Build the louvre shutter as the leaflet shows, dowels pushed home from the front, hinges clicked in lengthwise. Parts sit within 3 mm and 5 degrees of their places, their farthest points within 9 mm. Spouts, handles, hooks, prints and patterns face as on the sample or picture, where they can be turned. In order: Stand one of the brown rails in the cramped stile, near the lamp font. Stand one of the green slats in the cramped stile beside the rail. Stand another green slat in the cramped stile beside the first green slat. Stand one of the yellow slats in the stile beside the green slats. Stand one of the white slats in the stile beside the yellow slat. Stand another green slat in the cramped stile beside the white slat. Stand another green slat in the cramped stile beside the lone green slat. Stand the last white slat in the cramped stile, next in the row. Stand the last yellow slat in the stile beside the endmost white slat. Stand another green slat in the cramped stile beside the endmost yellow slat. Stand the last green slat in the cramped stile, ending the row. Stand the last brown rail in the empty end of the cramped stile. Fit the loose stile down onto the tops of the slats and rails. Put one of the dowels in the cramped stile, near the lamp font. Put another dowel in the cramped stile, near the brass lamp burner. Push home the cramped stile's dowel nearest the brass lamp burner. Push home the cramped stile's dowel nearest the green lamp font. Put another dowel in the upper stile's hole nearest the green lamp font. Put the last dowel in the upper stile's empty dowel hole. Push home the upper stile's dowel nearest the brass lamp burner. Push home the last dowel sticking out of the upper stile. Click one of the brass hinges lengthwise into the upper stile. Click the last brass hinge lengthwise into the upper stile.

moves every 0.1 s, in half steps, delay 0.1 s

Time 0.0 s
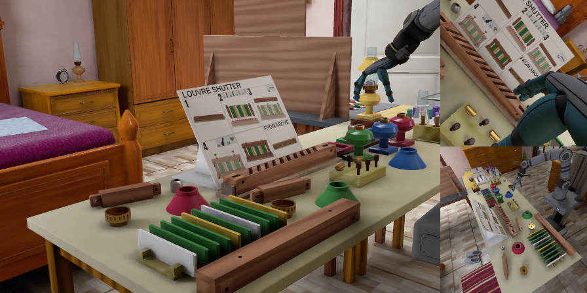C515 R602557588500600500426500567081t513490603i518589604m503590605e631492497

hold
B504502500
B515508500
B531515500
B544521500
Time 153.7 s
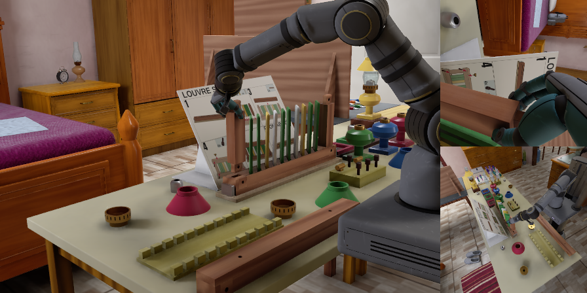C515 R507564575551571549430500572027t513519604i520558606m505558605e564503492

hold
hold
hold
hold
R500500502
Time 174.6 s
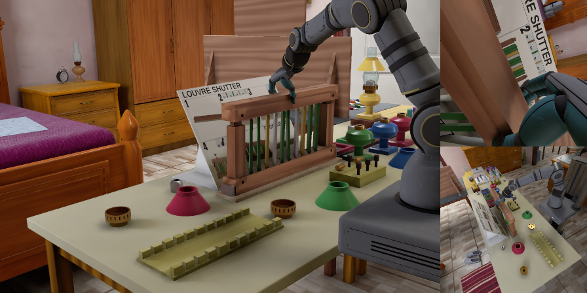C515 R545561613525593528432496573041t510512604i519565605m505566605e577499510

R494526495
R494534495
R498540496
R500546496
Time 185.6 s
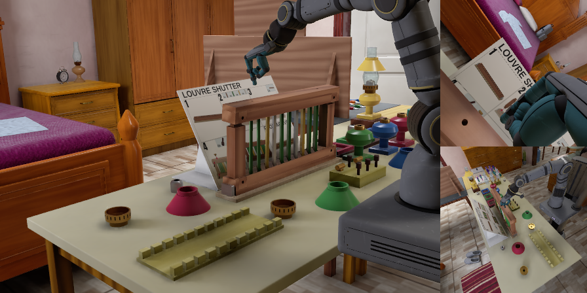C515 R520545589496598517429485569000t518537567i515539604m505537563e584493500

R430528429481488528500
R450534451486492519500
R472534473491496511500
R489526489495498506500
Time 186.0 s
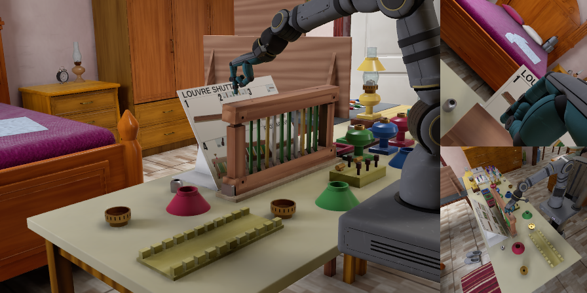C515 R508549577480598506427481566000t518537567i515539604m505537563e587493499

R498516498
hold
hold
hold
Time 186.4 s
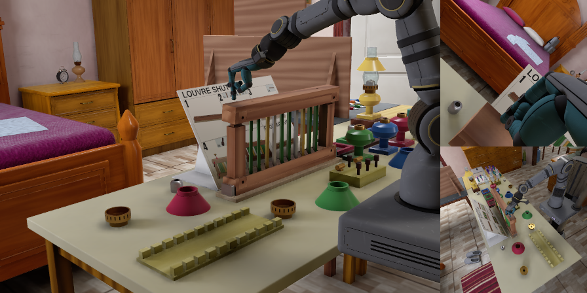C515 R507552576478597505427480566000t518537567i515539604m505537563e586493500

R500506502
R500514502502500500500
R500520502
R500522500
R500524500
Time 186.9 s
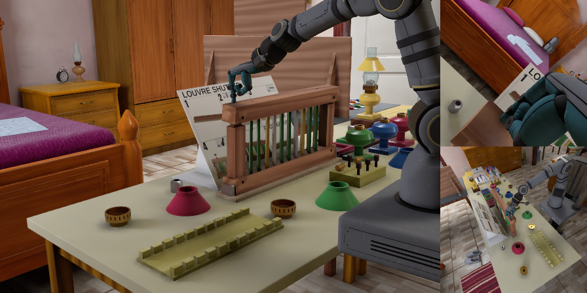C515 R507554576478597506427480566000t518537567i515539604m505537563e586493500

R500532498
R498540498i499502501
R498548498
hold
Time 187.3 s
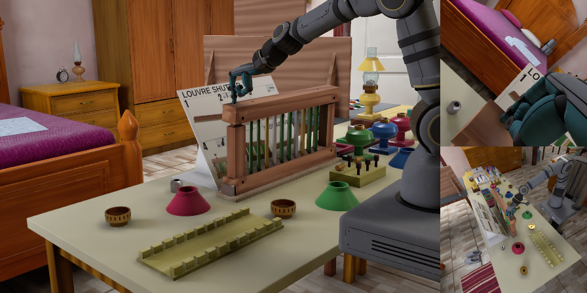C515 R507554576476597507428477566000t517537567i515539604m505537563e586493500

R495504506500500500500
Ri499503501
Ri499503501
Ri499504501
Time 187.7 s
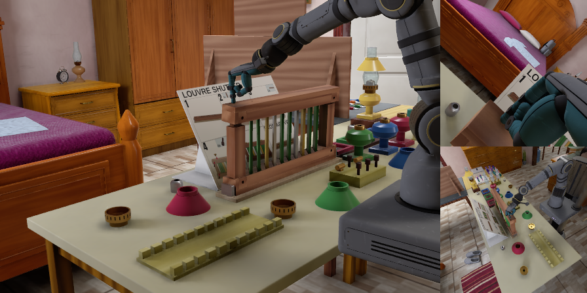C515 R507554577475597507428476566000t518537567i515538604m505537563e586493500

hold
R500504502i499503501
Ri499504501
hold
